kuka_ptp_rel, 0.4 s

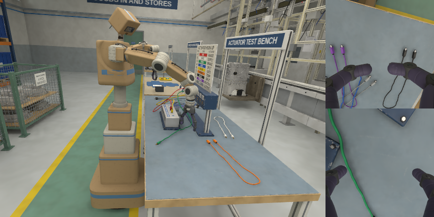R joints 89 23 -142 45 -45 32 -173, 495 -405 78, 0 0 -100, 50 -87 0, 106, tips 0 -61 146, 0 61 147. L joints 114 61 -110 128 -84 9 82, 303 361 239, 0 0 -100, -29 96 0, 22, tips 0 19 130, 0 -19 131. Torso joints 593. Base. Camera 210 -1471 550, 10 94 -32, 99 -9 5

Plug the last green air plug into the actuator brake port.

R: PTP_REL {A1 2.51, A2 1.18, A3 0.27, A4 3.12, A5 -1.25, A6 -0.78, A7 0.07}
R: GRIP(79.3)
R: SET_thumb({thumb_x 0.0, thumb_y 7.7, thumb_z 0.2})
R: SET_index({index_x 0.0, index_y -15.3, index_z -2.7})
L: PTP_REL {A1 -0.02, A2 -0.05, A3 -0.01, A4 -0.09, A5 0.01, A6 0.01, A7 -0.05}
